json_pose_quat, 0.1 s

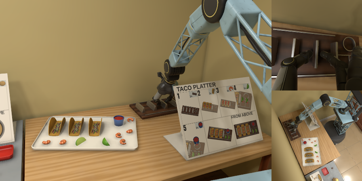R 952 1 906, 47 -5 -88, 16 -98 14, 24, tips 0 -25 176, 30 119 162, 0 22 178, -30 125 157. Camera -207 509 1461, 89 -26 -37, -27 -96 4
{"arm": {"position": [0.952, 0.001, 0.906], "rotation": [0.050, 0.965, 0.096, 0.241], "gripper": 0.024, "thumb": [0.000, -0.025, 0.176], "index": [0.030, 0.119, 0.162], "middle": [0.000, 0.022, 0.178], "ring": [-0.030, 0.125, 0.157]}}

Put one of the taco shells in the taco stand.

{"arm": {"gripper": 0.013, "thumb": [0.000, -0.019, 0.176], "index": [0.030, 0.124, 0.157], "middle": [0.000, 0.016, 0.178]}}
